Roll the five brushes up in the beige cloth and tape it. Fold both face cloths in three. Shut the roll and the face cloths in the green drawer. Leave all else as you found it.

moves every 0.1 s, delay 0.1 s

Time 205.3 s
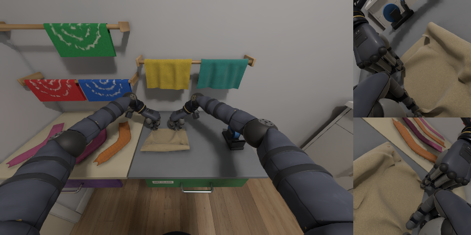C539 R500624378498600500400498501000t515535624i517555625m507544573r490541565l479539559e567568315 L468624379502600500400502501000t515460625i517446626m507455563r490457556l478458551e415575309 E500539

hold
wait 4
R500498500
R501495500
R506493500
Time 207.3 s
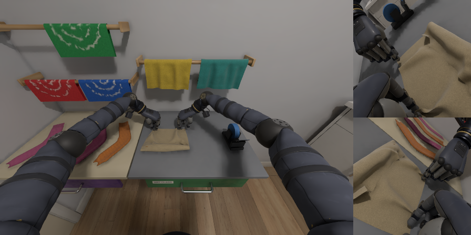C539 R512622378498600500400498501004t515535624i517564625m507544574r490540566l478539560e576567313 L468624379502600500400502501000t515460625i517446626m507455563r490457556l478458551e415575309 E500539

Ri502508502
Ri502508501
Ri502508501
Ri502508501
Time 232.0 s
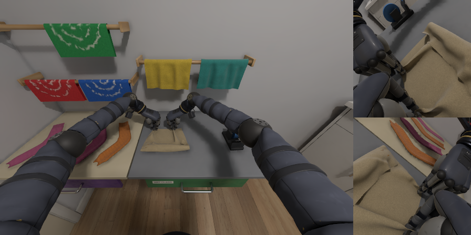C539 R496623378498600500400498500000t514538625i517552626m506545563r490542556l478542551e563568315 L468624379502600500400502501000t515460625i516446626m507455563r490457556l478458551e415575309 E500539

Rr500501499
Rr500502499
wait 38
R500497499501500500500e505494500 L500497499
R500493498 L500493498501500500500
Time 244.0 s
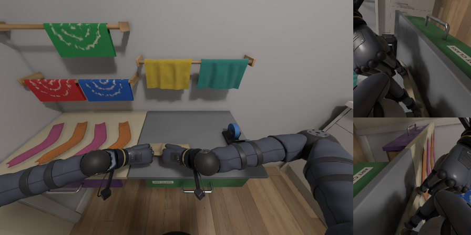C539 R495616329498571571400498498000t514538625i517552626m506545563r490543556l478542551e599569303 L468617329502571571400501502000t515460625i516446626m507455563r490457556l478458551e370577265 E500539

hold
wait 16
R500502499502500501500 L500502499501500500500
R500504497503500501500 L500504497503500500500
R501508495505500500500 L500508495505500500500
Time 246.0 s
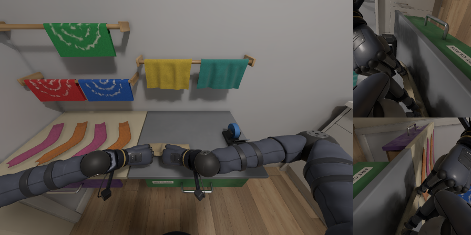C539 R495617328497569572400498498000t514538625i517552626m506545563r490543556l478542551e599571303 L468617328502570572400501502000t515460625i516446626m507455563r490457556l478458551e370578265 E500539

R500511493507500499500e497515498 L500510493507500500500
R500512492508500500500e497518496 L500512493509500500500
R500512493509500500500e498519495 L500512493509500500500
R500510495507500500500 L501509495507500500500
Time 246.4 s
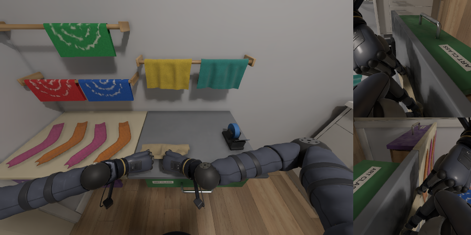C539 R495622325498560580400499498000t514538625i517552626m506545563r490543556l478542551e599578301 L468622326502560580400501502000t515460625i516446626m507455563r490457556l478458551e370583259 E500539

R500506497504500500500 L501506497504500500500
R500503499502500500500 L500503499502500500500
R500501500
hold
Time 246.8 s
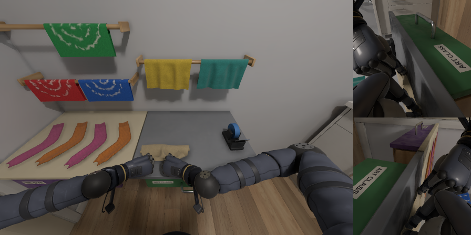C539 R495624325497557582400498498000t514538625i517552626m506545563r490543556l478542551e598581300 L468624325502557582400501502000t515460625i516446626m507455563r490457556l478458551e370584258 E500539

hold
hold
hold
hold
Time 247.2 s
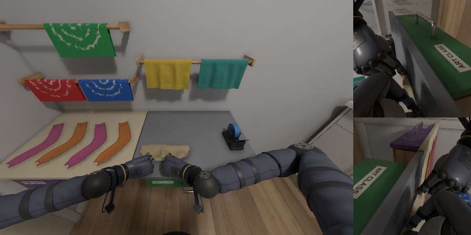C539 R495624325497557582400499498000t514538625i517552626m506545563r490543556l478542551e598581300 L468624325502557582400501502000t515460625i516446626m507455563r490457556l478458551e370584258 E500539

hold
hold
hold
hold
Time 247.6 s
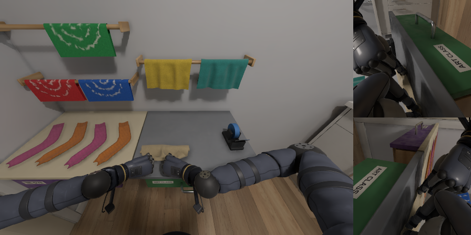C539 R495624325497557582400499498000t514538625i517552626m506545563r490543556l478542551e598581300 L468624325502557582400501502000t515460625i516446626m507455563r490457556l478458551e370584258 E500539

hold
hold
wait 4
Rt502515494i502488495m500500502r500499502l500499501 Lt502486494i502515494m500500502r500500502l501501501
Rt501501498i500502499m500499507r500498506l500499503 Lt501500498i500500498m500501507r500502506l501502505
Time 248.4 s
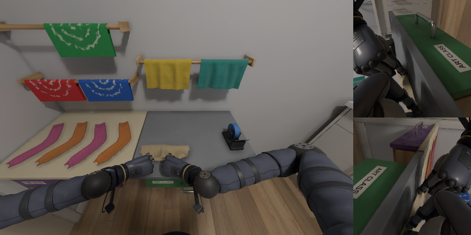C539 R495624325497557582400499498000t514538625i517552626m506545563r490543556l478542551e598581300 L468624325502557582400501502000t515460625i516446626m507455563r490457556l478458551e370584258 E500539

Rt500491499i498513500m500500508r500498505l501497506 Lt501511499i499487500m500500508r500502505
Rt500489500i498514500m500500506r500498507l501498505 Lt501513500i499488499m500501508r500501507
Rt500489501i498512500r500499505 Ll500500502
Rt500495500i499504500m500500502r500500504l500500502 Lt500505500m500501503r500500504
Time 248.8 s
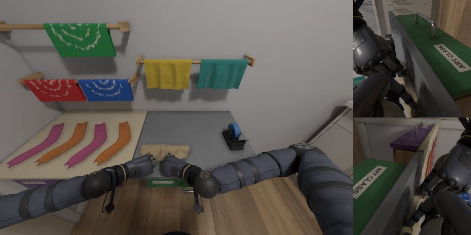C539 R495624325497557582400499498009t515530624i515564626m507544571r490540563l479539556e598581300 L468624325502557582400501502009t515470624i515435625m507456572r490460564l479460556e370584258 E500539

Rt500499500r500500502l500500502 Li500499500l500500502
Rm500500502
Rl500500502 Li500501500l500500502
Rm500499501
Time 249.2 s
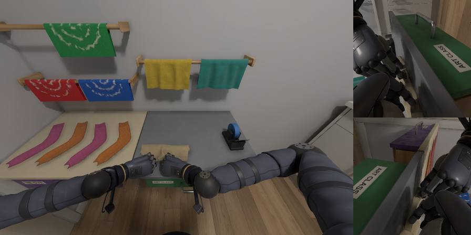C539 R495624325497557582400499498013t515528624i515566626m507544573r490540566l478539559e598581300 L468624325502557582400501502012t515472624i515434625m507457574r490459566l479460558e370584258 E500539

Ll500501501
hold
hold
R500500498 L500500498
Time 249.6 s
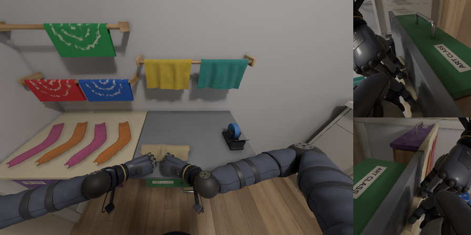C539 R495624325497557582400499498012t515528624i515566626m507543574r490540566l478539560e598581300 L468624325502557582400501502012t515473624i515434625m507457574r490460566l478461559e370584258 E500539

R501499495 L499500495
R502497492498500500500 L498497492497500500500
R503494490495500500500 L498494490495500500500
R503490490491500500500 L498490490492500500500
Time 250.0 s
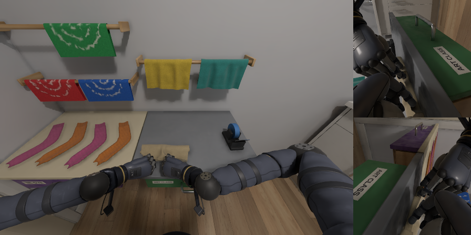C539 R496623322497559581400498498012t515528624i515566626m507543574r490540566l478539560e599580300 L468623323502559580400501502012t515473624i515434625m507457574r490460566l478461559e369582257 E500539

R504487492488501500500 L497486492488500500500
R504484495486500500500 L496484496485500500500
R505483498485500500500 L496483498485500500500
R506483500485500500500 L497483500485500500500e499480512
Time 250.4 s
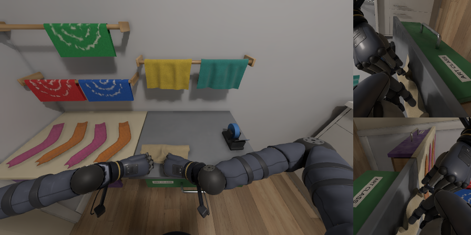C539 R498617319498573569400498498012t515528624i515566626m507543574r490540566l478539560e602570302 L466617319502573568400502502012t515473624i515434625m507457574r490460566l478461559e368574260 E500539

R507483501485500500500 L497484502485500500500
R507484503485500500500 L497484502485500500500
R506485503486500500500e506469498 L497485502486500500500
R504488502489500500500e505477498 L498488501489500500500
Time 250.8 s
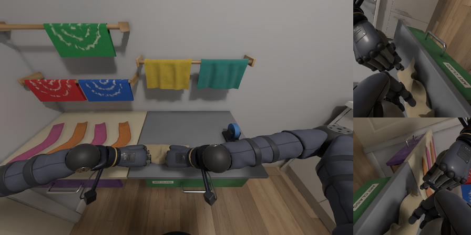C539 R500611319498586551400498499012t515528624i515566626m507543574r490540566l478539560e605557301 L465611319502586551400501501012t515473624i515434625m507457574r490460566l478461559e368568265 E500539

R503492501492500500500 L499492501492500500500
R502496500 L499496501
hold
hold
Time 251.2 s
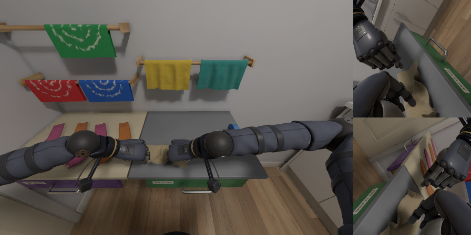C539 R501609319497590543400497499012t515528624i515566626m507543574r490540566l478539560e606555300 L464609319502590543400501501012t515473624i515434625m507457574r490460566l478461559e368568266 E500539

hold
B494500500
B480500500
R500499498500500500500 B465500501
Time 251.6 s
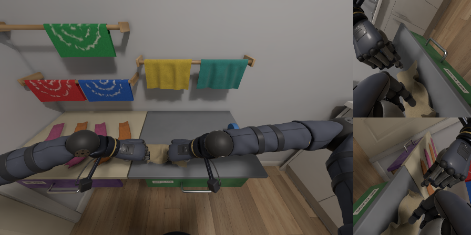C539 R502609318497591542400498499012t515528624i515566626m507543574r490540566l478539560e606554298 L464609319502591542400501501012t515473624i515434625m507457574r490460566l478461559e369567264 E500539

B455500502
B453500502
B460500501
B475500501
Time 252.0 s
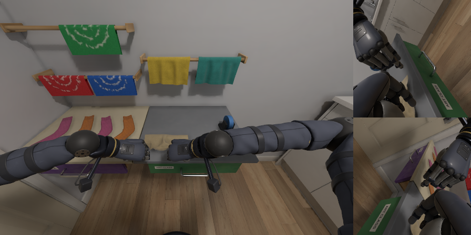C539 R501608319497590543400498499012t515528624i515566626m507543574r490540566l478539560e606555301 L464608320502590543400501501012t515473624i515434625m507457574r490460566l478461559e369568268 E500539

hold
hold
hold
hold
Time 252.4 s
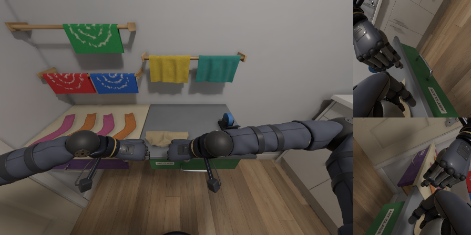C539 R502609319498591542400498499012t515528624i515566626m507543574r490540566l478539560e606555299 L464609319502591542400502501012t515473624i515434625m507457574r490460566l478461559e369568265 E500539

hold
hold
hold
R500501502499502501500 L500501502499498499500
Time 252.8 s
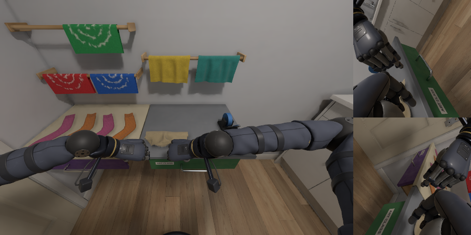C539 R501609319497590543400498499012t515528624i515566626m507543574r490540566l478539560e606555300 L464609319502590543400501501012t515473624i515434625m507457574r490460566l478461559e369568266 E500539

R501501504499505502500 L500501504499495498500
R503501507498508504500 L500501507498492496500
R503502510497511505500 L500501509497489494500
R504502512496514506500 L499502512496486494500
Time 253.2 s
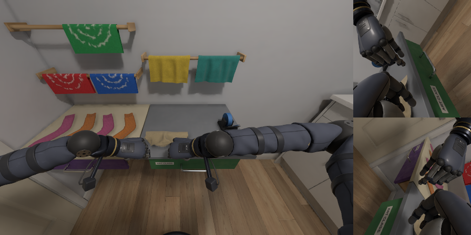C539 R502609322497592540401492511012t515528624i515566626m507543574r490540566l478539560e607558299 L464609322502592540401507490012t515473624i515434625m507457574r490460566l478461559e369569266 E500539

R504503512496515507500 L499503513496485493500
R504503512496516507500 L499502512496485493500
R504503513496516507500 L499502512496485493500
R504502513496515507500 L499503513496484493500
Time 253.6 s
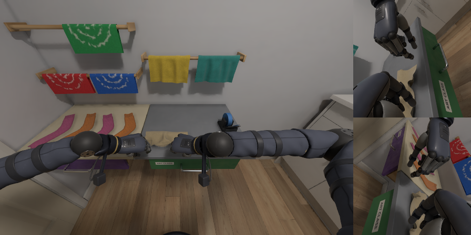C539 R504611327496594535408484534012t515528624i515566626m507543574r490540566l478539560e609564297 L464611328503594534407515467012t515473624i515434625m507457574r490460566l478461559e369571267 E500539

R504502513496515507500 L499503513496484493500
R504503513496516507500 L499503513496485493500
R504503513496516507500 L499502513496485493500
R504503513496515507500e499508499 L499503512496485493500
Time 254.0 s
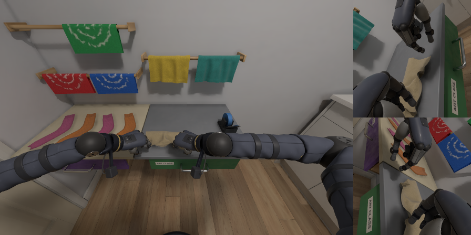C539 R506612333494595529420477556012t515528624i515566626m507543574r490540566l478539560e609570296 L463612333506596529419522445012t515473624i515434625m507457574r490460566l478461559e371574268 E500539

R504503513496515506500 L499503512496485493500
R504503512495515506500 L499502513496484493500
R504503512496515507500 L499502513496484493500
R504502512497515507500 L499503512496486494500
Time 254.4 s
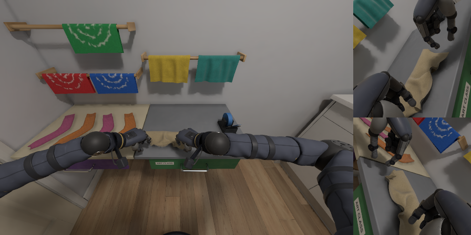C539 R507613338490596525438475574012t515528624i515566626m507543574r490540566l478539560e608573296 L463613338510596525437525426012t515473624i515434625m507457574r490460566l478461559e373578270 E500539

R504502510496513506500 L499503510497488495500
R503502508497509504500 L499501507498490496500
R501501505499506502500 L499501504498494497500
R500500502500503501500 L500500502499497499500
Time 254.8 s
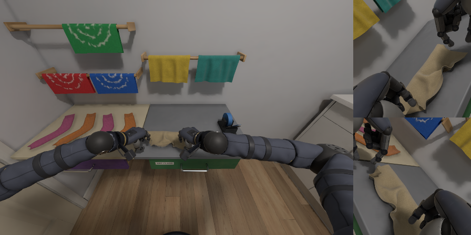C539 R509614342487597523451474583012t515528624i515566626m507543574r490540566l478539560e607576296 L463614342513597522450526417012t515473624i515434625m507457574r490460566l478461559e374581271 E500539

L500500501500499500500
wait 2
Lt500499500i500499500
Lt514495500i499489501m499498504r500501501
Lt539476492i500461497m498489532r499500516l501502505
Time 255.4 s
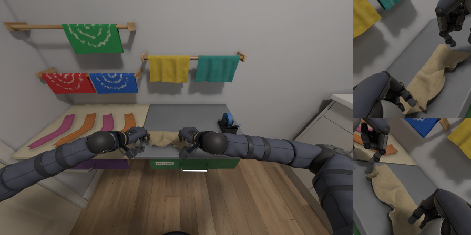C539 R508614342487597523452474584012t515528624i515566626m507543574r490540566l478539560e607576296 L463614342513597522451526417012t516472624i515434625m507457574r490460566l478461559e374581271 E500539

Lt548458477i506439485m496446551r496474548l497493528
Lt534445462i511440473m497402528r491422546l488457544
Lt502444456i509465478m500405492r493403514l477425524
Lt490464471i506486488m502445475r496425483l484429498
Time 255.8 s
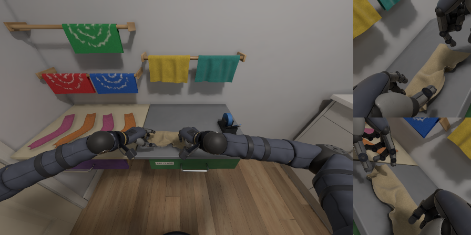C539 R508614342487597523452474584012t515528624i515566626m507543574r490540566l478539560e607576296 L463614342513597522451526417034t570423595i523367607m502380625r484409622l468439602e374581271 E500539

Lt491485487i503494493l496457481
Lt492496500m500495495r500489490l501489492
Rt501500500 Lt496498500l501494494
Rt515506500i500511501m499500505r500500501 Li500499499
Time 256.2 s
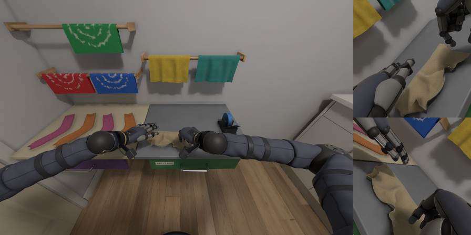C539 R508614342487597523452474584012t515528624i515566626m507543574r490540566l478539560e607576296 L463614342513597522451526417030t558397575i527357597m504347602r482356599l460381589e374581271 E500539

Rt539523492i500537497m498511532r500500517l500500504 Ll500497497
Rt548542477i507562484m496554551r496527548l497508529
Rt534554462i508557476m497597528r493579545l487544544
Rt503556456i509538475m500596492r493597514l479572526 Lt501501500
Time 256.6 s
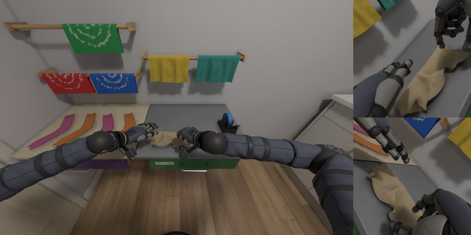C539 R508614342487597523452474584023t562558611i518617618m503575622r488551604l479542580e607576296 L463614342513597522451526417029t556396574i527357597m504347602r482355598l460377585e374581271 E500539

Rt491535471i507517485r497574483l484569498
Rt491515488i504508492l494539484 Lt499500500
Rt492504500r500511490l500515488 Lt499500500
R501500500t495502500l501507493
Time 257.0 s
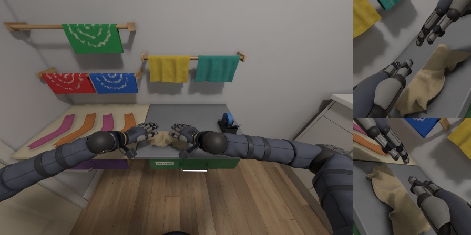C539 R508614342487597523452474584031t560602575i526643597m504652603r483642600l459617591e607576296 L463614342513597522451526417029t556396574i527357597m504347602r482355598l460377585e374581271 E500539

R504500500m500501499 L502501501501499500500
R508499500500499500500 L504503502501498499500
R515498501501498501500 L507505503502497498500e505505504
R521497501502497501500 L510507505503495498500
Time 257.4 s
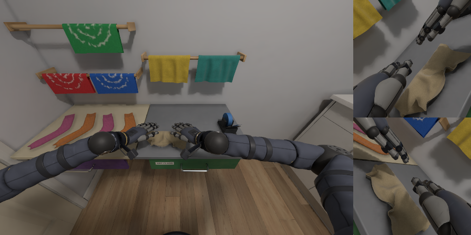C539 R511614342487596523451474583030t555604575i526644597m504654602r483645598l460622586e610575293 L464615343514596524453527416029t555396574i527357597m504347602r482355598l460377585e376582272 E500539

R525497500502496501500 L512508506503494498500
R527497501502495502500 L512509506503494498500
R525497502502495502500 L513510507503494498500
R523498502501495501500e519487480 L515511507504493498500
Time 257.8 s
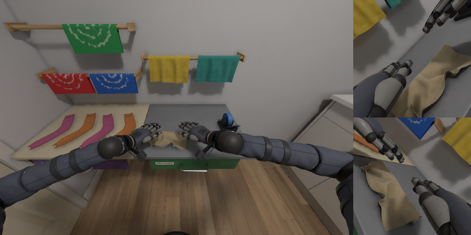C539 R522612342483595525447470579030t555604575i526644597m504654602r483645598l460623586e621572283 L469619346514595529461532414029t555396574i527357597m504347602r482355598l460377585e381590275 E500539

R520498503501496501500e517487482 L518514506505492498500
R518497504502496502500 L520515505505492498500
R515497504502496502500 L521515505505492499500
R514498504502496502500 L521515504504492499500
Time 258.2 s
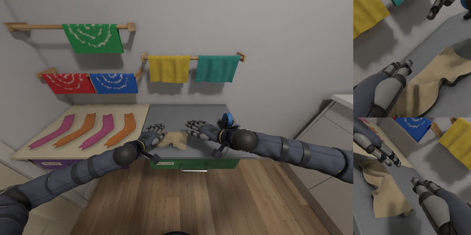C539 R530611344479594526442466574030t555604575i526644597m504654602r483645598l460623586e626568276 L477624349514592537473539412029t555396574i527357597m504347602r482355598l460377585e391601278 E500539

R513498504502496502500 L520515504504492499500
R512498503502497501500 L518514503504493499500
R508499502501498501500 L513512502503495500500
R505499501 L508511501502497500500
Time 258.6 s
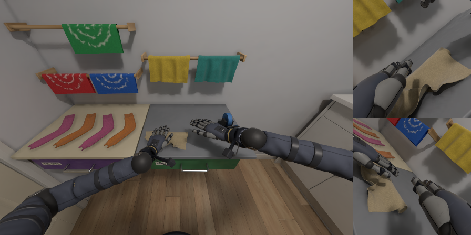C539 R535611345476593528439463570030t555604575i526644597m504654602r483645598l460623586e629566272 L485631350511590543483544412029t555396574i527357597m504347602r482355598l460377585e401610278 E500539

R502499501500499500500 L503510501
L500508500e500500500
L500505500
L500503500
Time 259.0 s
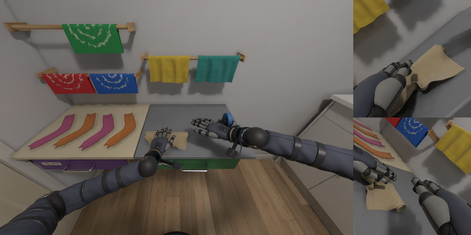C539 R536610346475593528438463569030t555604575i526644597m504654602r483645598l460623586e629565271 L486634351510589544485545412029t555396574i527357597m504347602r482355598l460377585e402612278 E500539

L500502500
hold
hold
hold
hold
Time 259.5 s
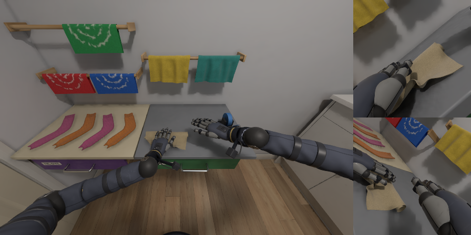C539 R536610345475593528438463569030t555604575i526644597m504654602r483645598l460623586e629565271 L486635351510589544485545412029t555396574i527357597m504347602r482355598l460377585e402612278 E500539

L500500500
L500501500
L500502501
L500502501
L500502501
hold
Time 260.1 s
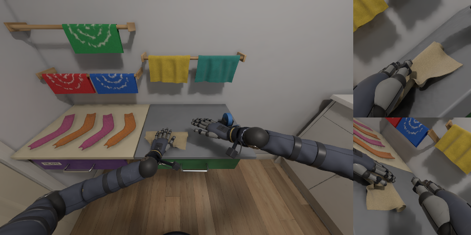C539 R536610345475593528438463569030t555604575i526644597m504654602r483645598l460623586e629565271 L486636351510589544485545412029t555396574i527357597m504347602r482355598l460377585e402612278 E500539

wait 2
L500501500
L500502501
L500502503
L500501505
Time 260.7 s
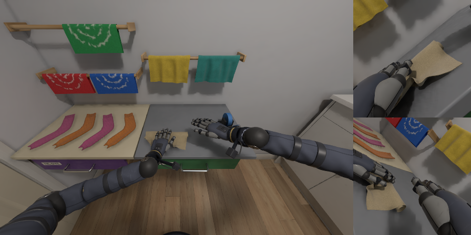C539 R536610345475593528438463569030t555604575i526644597m504654602r483645598l460623586e629565271 L486637352510589544485545412029t555396574i527357597m504347602r482355598l460377585e403612278 E500539

L500500508
L500500510
L500501511
L500501511
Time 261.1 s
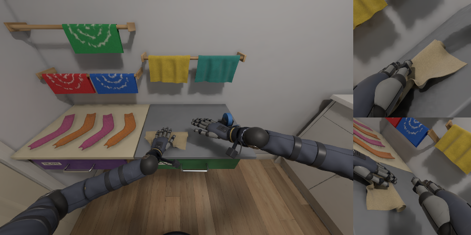C539 R536610345475593528438463569030t555604575i526644597m504654602r483645598l460623586e629565271 L486637355510589544485545412029t555396574i527357597m504347602r482355598l460377585e404612279 E500539

L500500509
L500500507
hold
hold
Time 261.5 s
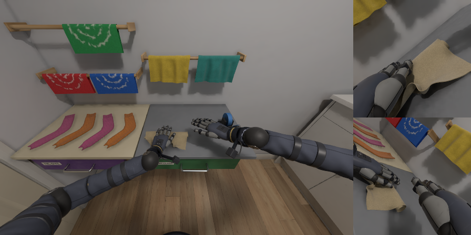C539 R536610345475593528438463569030t555604575i526644597m504654602r483645598l460623586e629565271 L486637359510589544485545412029t555396574i527357597m504347602r482355598l460377585e405611281 E500539

L500499500
hold
hold
hold
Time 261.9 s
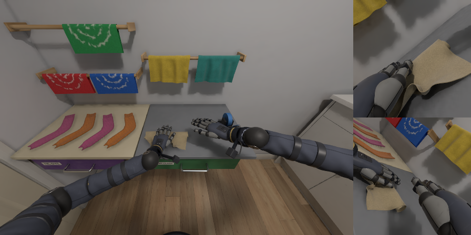C539 R536610345475593528438463569030t555604575i526644597m504654602r483645598l460623586e629565271 L486637359510589544485545412029t555396574i527357597m504347602r482355598l460377585e405611281 E500539

L500500496
L500500491
L500500487
L499500485e495501495
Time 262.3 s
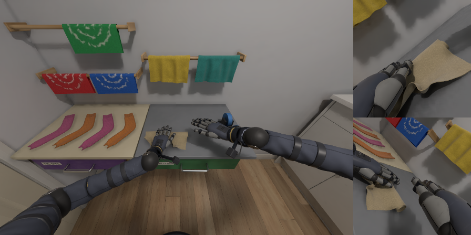C539 R536610345475593528438463569030t555604575i526644597m504654602r483645598l460623586e629565271 L486637357510589544485545412029t555396574i527357597m504347602r482355598l460377585e404612279 E500539

L500500486e496500496
L500500490
L500502495
L500503498
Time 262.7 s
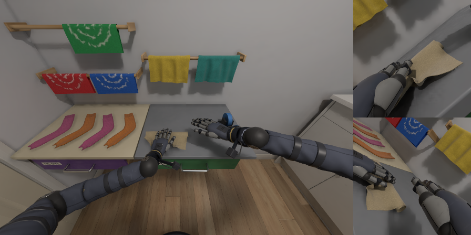C539 R536610345475593528438463569030t555604575i526644597m504654602r483645598l460623586e629565271 L486637351510589544485546412029t555396574i527357597m504347602r482355598l460377585e402612277 E500539

L500503499
hold
L500502499
Li500501502
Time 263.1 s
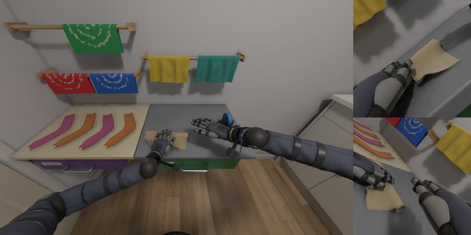C539 R536610346475593528438463569030t555604575i526644597m504654602r483645598l460623586e629565271 L486638351510589545485546412030t555396574i527356596m504347602r482355597l460377585e402613277 E500539

hold
Lr501501500
Li500502503
Li500503503
